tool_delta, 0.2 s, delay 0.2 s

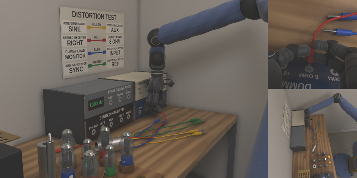R 111 371 1329, 0 100 0, -46 0 -89, 3, tips 0 -15 159, 15 10 160, -15 11 161. Base. Camera 403, 0 19 98, 100 0 0

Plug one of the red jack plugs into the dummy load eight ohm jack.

R497500498500500500497t500516489i500489493m500487493
